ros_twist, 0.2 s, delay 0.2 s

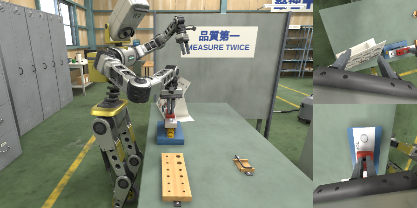R 360 -136 158, 0 1 -100, -94 -35 0, 10. L 415 254 439, 28 -9 -96, -29 -96 1, 74. Base. Camera 463 -1130 509, -17 94 -30, 98 18 0

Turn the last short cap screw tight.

right_twist: {linear: {x: 0.000, y: 0.000, z: 0.000}, angular: {x: 0.00, y: 0.00, z: 0.00}}
right_gripper: {position: 0.025}
left_twist: {linear: {x: 0.000, y: 0.000, z: 0.000}, angular: {x: 0.00, y: 0.00, z: 0.00}}
left_gripper: {position: 0.074}
cmd_vel: {linear: {x: 0.000, y: 0.000}, angular: {z: 0.00}}
